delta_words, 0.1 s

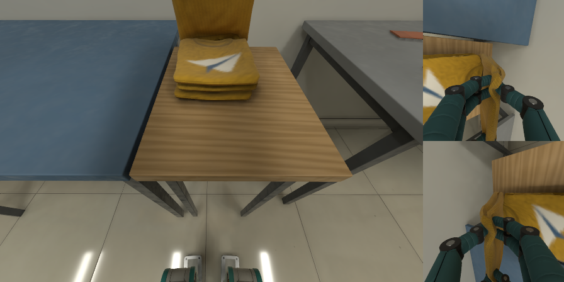R 70 8 429, -1 81 59, 0 59 -81, 1, tips 0 -13 146, 12 5 146, -12 5 147. L -58 7 437, -1 81 59, -1 -59 81, 0, tips 0 9 146, 12 -8 147, -12 -8 146. Base. Head 0 55. Camera 227, 0 82 57, 100 0 0

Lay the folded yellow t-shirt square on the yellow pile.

R down 7 near 16 close 1t500531481i500477487m500475486 L down 7 near 16 tipaway 0t500468480i500523488m500523488
